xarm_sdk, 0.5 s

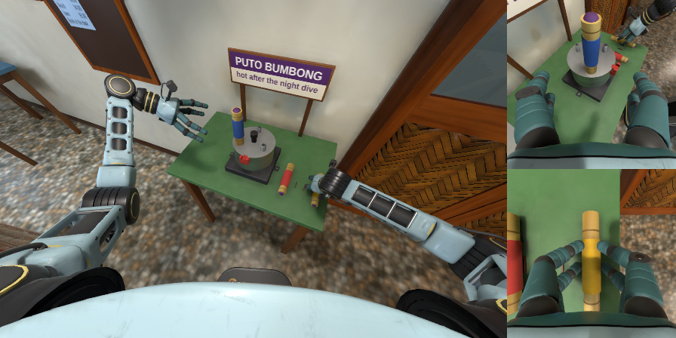R 475 -240 29, 46 -15 -88, -32 -95 0, 16, tips 19 -17 131, 19 15 130, -19 21 131, -19 -22 131. L 573 205 252, 17 -82 -55, -98 -20 0, 112, tips 18 66 131, 19 -66 131, -19 -66 131, -19 66 131. Camera 126 4 628, 57 3 -82, 6 -100 0
right.set_servo_cartesian([475.4, -240.3, 29.2, -179.8, -28.9, -19.0])
right.set_gripper_position(122)
right.move_thumb(18.7, -17.2, 130.7)
right.move_index(18.6, 15.1, 129.7)
right.move_middle(-18.6, 21.1, 131.3)
right.move_ring(-18.6, -21.9, 131.3)
left.set_servo_cartesian([573.2, 205.0, 252.4, -179.5, -56.5, -79.2])
left.set_gripper_position(850)
left.move_thumb(18.3, 65.7, 130.9)
left.move_index(18.6, -66.3, 131.2)
left.move_middle(-18.6, -66.2, 131.1)
left.move_ring(-18.6, 66.1, 131.1)

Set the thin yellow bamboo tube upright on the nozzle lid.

right.set_servo_cartesian([476.1, -240.3, 58.9, -179.7, -28.9, -19.0])
right.set_gripper_position(181)
right.move_thumb(18.8, -19.8, 130.7)
right.move_index(18.6, 19.8, 131.7)
right.move_middle(-18.6, 19.5, 131.3)
right.move_ring(-18.6, -17.8, 131.7)
left.set_servo_cartesian([573.2, 204.9, 252.5, -179.5, -56.5, -79.2])
left.move_thumb(18.3, 65.9, 130.9)
left.move_index(18.6, -66.2, 131.2)
left.move_middle(-18.6, -65.9, 131.0)
left.move_ring(-18.6, 66.3, 131.0)
